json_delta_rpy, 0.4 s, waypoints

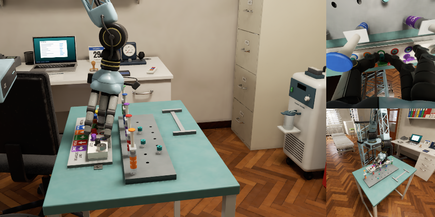R 477 -201 60, -19 -3 -98, -26 -96 8, 7, tips 0 -13 174, 30 94 176, 0 17 178, -30 95 176. Camera 395 -1228 466, 25 91 -34, 96 -27 -1

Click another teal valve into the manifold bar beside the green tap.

{"arm": {"position": {"x": -0.2, "y": 0.3, "z": 4.8}, "rotation": {"roll": -0.3, "pitch": 0.2, "yaw": -0.1}, "grip": 0.05, "thumb": {"thumb_x": 0.0, "thumb_y": -1.0, "thumb_z": -1.4}, "index": {"index_x": 0.0, "index_y": -0.1, "index_z": 0.0}, "middle": {"middle_x": 0.0, "middle_y": 1.0, "middle_z": 0.0}, "ring": {"ring_x": 0.0, "ring_y": 1.0, "ring_z": 0.5}}}
